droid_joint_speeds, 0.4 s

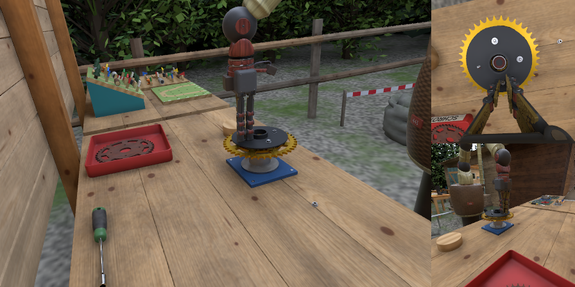R joints -12 43 28 62 0 47 -7, 732 145 128, 1 -1 -100, -33 94 -1, 16. Torso joints 391. Base. Camera 715 882 435, 12 -90 -41, -99 -10 -8

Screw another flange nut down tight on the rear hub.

[0.00, -0.02, 0.01, 0.02, 0.00, -0.02, -0.02, 1.00, 0.000, 0.000, 0.000, 0.000]
